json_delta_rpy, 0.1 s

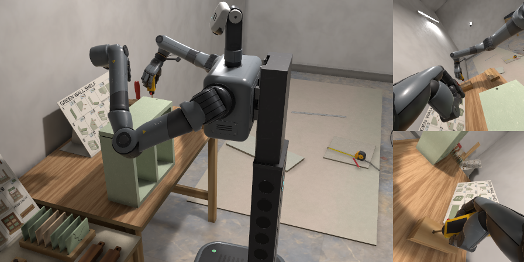R 602 -532 194, 25 -8 -97, 30 95 0, 41, tips 16 17 123, 26 71 125, 6 79 125, -14 67 121. L 496 -33 431, -6 -31 -95, -13 95 -30, 0, tips 23 -44 81, 23 -47 124, 6 -44 75, -13 -40 67. Base. Camera -254 1461 1092, 26 -84 -48, -96 -28 -1

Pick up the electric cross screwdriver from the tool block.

{"right": {"position": {"x": -0.2, "y": 0.2, "z": 10.8}, "grip": 0.27, "ring": {"ring_x": 0.0, "ring_y": -1.3, "ring_z": -0.3}}}
